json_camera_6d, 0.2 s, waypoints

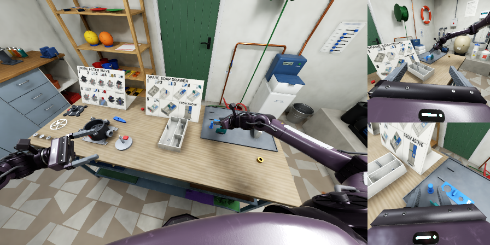R 217 -11 774, -41 -4 91, 82 -44 35, 42. L -351 82 475, 89 -29 36, 44 73 -52, 110. Base. Camera 687, 0 -67 -74
{"right": {"position": [0.217, -0.011, 0.774], "rotation": [-0.390, -0.896, -0.215, 0.824, -0.443, 0.352], "gripper": 0.042}, "left": {"position": [-0.351, 0.082, 0.475], "rotation": [0.113, -0.622, -0.775, 0.444, 0.729, -0.520], "gripper": 0.110}, "base": [0.000, 0.000, 0.000]}

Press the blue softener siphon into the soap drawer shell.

{"right": {"position": [0.209, -0.020, 0.790], "rotation": [-0.383, -0.921, -0.077, 0.862, -0.386, 0.327], "gripper": 0.042}, "left": {"position": [-0.351, 0.082, 0.475], "rotation": [0.112, -0.621, -0.776, 0.444, 0.730, -0.520], "gripper": 0.110}, "base": [0.000, 0.000, 0.000]}
